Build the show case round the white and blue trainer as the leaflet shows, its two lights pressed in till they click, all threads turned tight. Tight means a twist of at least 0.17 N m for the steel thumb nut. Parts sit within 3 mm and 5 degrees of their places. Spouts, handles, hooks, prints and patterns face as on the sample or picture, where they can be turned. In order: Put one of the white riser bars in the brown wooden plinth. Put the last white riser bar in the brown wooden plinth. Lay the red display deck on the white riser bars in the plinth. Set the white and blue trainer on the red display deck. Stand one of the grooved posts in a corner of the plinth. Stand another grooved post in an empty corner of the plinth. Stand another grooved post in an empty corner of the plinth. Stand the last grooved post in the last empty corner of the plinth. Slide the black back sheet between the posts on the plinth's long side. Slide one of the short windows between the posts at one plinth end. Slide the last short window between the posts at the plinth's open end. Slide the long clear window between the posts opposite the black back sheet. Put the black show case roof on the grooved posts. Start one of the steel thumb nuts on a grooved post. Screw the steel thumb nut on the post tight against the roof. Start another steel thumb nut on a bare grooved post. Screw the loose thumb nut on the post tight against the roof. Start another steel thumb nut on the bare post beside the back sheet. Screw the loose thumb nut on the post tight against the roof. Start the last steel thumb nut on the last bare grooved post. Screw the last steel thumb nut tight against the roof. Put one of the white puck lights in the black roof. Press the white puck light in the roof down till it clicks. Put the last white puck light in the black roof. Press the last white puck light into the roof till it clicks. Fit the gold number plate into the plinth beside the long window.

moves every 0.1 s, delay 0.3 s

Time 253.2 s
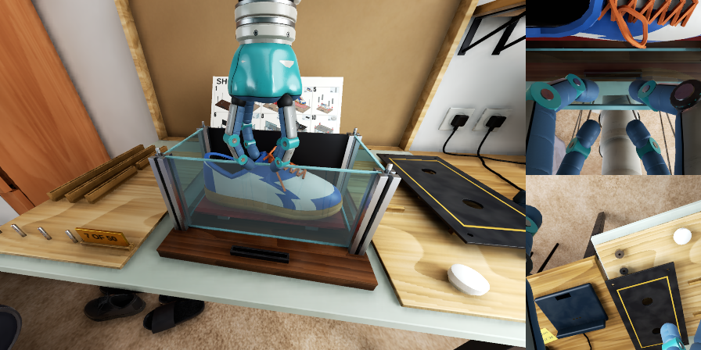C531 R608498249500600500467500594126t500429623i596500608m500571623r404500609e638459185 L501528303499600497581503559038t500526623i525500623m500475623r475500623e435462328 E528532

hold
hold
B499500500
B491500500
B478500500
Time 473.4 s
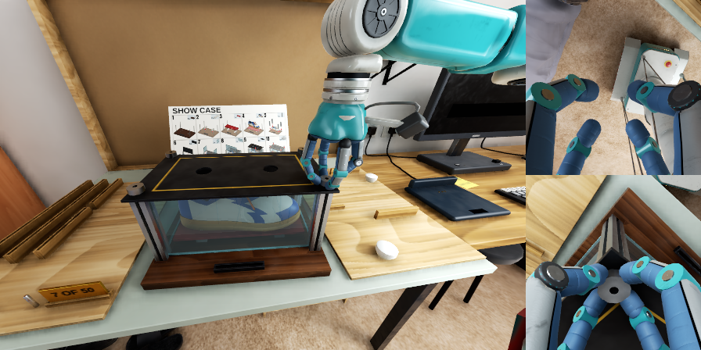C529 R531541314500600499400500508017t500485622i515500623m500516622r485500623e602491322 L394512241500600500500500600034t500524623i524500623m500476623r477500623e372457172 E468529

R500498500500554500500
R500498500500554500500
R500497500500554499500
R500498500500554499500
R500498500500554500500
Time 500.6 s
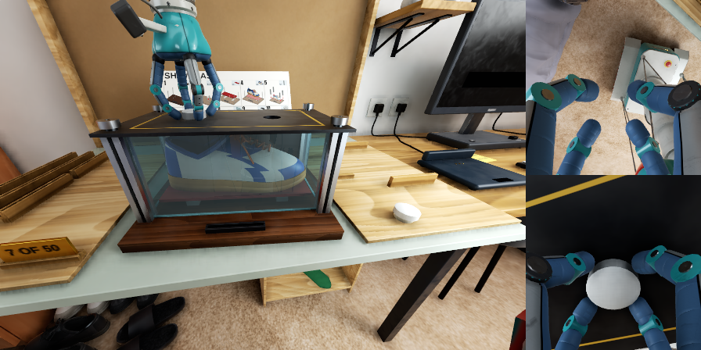C529 R472515329501600500445500584043t500472623i528500623m500528623r472500623e543457330 L394485241500600500500500600034t500524623i524500623m500476623r477500623e373449174 E468529

R501490499t500499500r499500500
hold
hold
Rt500503500i496500500m500495500r504500500
Rt500511500i489500500m500488500r512500500
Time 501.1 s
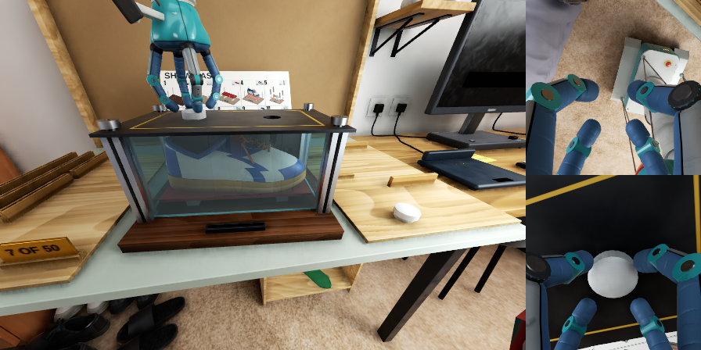C529 R472512330501600500445500584045t500471623i529500623m500529623r471500623e543455330 L394485241500600500500500600034t500524623i524500623m500476623r477500623e373449174 E468529

Rt500511500i489500500m500488500
Rt500511500i489500500m500494499r511500500
Rt500504500i495500500m500494499r505500500
Rt500501500i499500500m500498500r501500500
Rt500505497i492500496m500490496r509500496
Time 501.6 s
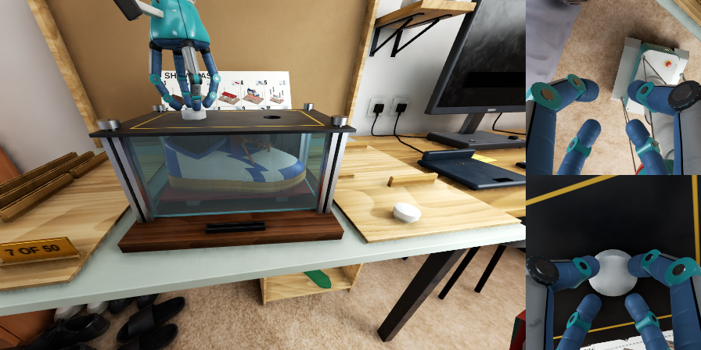C529 R472511330501600500445500584029t500479623i522500623m500521624r479500623e543455330 L394485241500600500500500600034t500524623i524500623m500476623r477500623e373449174 E468529

Rt500502500i498500500m500498500r502500500
Rt500505498i491500496m500492496r509500496
Rt500511495i484500491m500484491r516500491
Rt500501500i498500500m500498500r502500500
R500502500t500503498i494500497m500494497r506500497
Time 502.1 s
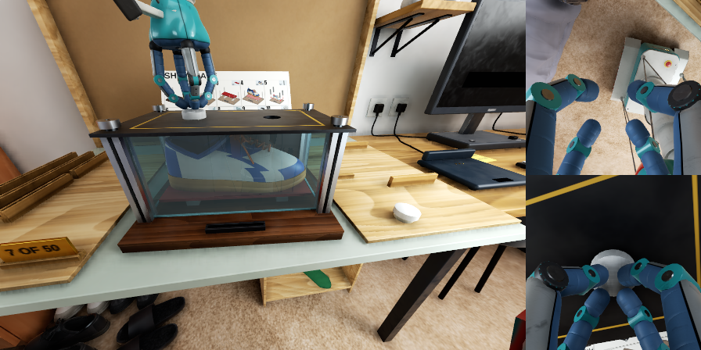C529 R472511330501600500445500584013t500486622i513500621m500512621r487500622e543455330 L394485241500600500500500600034t500524623i524500623m500476623r477500623e373449174 E468529

R500506500t500494503i508500504m500507504r492500504
R501508499
R501510499
R501514499t500494504i506500503m500507503r493500503
R501517500t500493505i507500504m500508504r492500504
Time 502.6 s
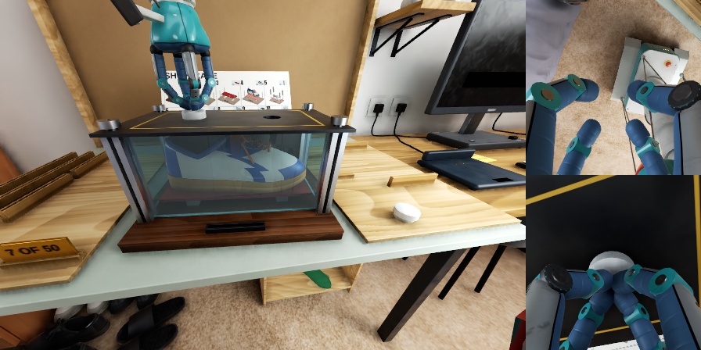C529 R472512330501600500445500584004t500490620i507500619m500508620r493500620e543456330 L394485241500600500500500600034t500524623i524500623m500476623r477500623e373449174 E468529

R501517500t500491505i508500504m500509504r491500504
R501516500i510500505m500510505r490500505
R501510500t500489506i511500505m500511505r489500505
R501503500t500488506i512500505m500512505r488500505
R501496500t500487506i512500505m500513505r487500505
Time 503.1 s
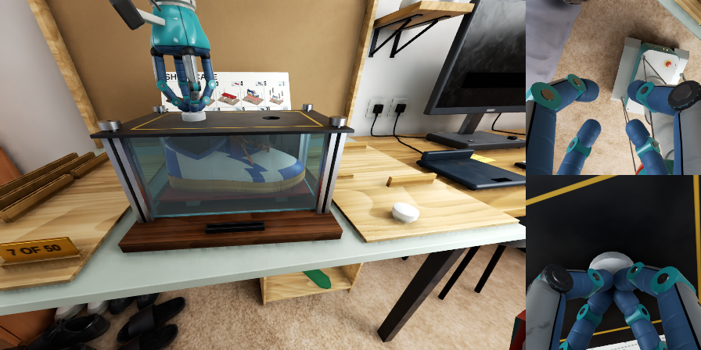C528 R471513330500600501445499584006t500490620i510500620m500510621r491500621e543457331 L394485241500600500500500600034t500524623i524500623m500476623r477500623e373449174 E468529

R502493499t500488505i510500504r489500504
R501493499m500501500r496500501
Rt500503498i497500499m500495498r505500498
Rt500507497i494500498m500494498r507500498
Rt500507497i494500498r506500498
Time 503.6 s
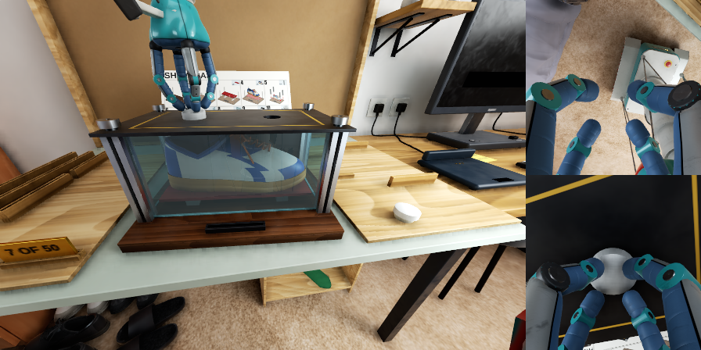C529 R472511330501600500445500583029t500479626i520500625m500521626r479500626e543456330 L394485241500600500500500600034t500524623i524500623m500476623r477500623e373449174 E468529

R501498499i496500498m500497499
R501492499t500502499
R501486499
R501484499
R500486499
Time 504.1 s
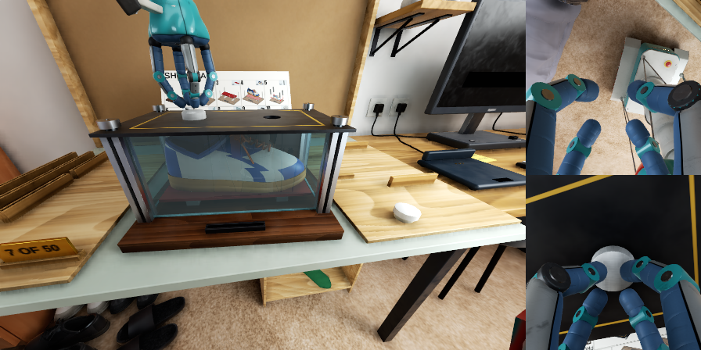C529 R472510330501600500445500583018t500484624i516500624m500516624r484500624e543455330 L394485241500600500500500600034t500524623i524500623m500476623r477500623e373449174 E468529

R500492499
hold
hold
R501498500
B500500499
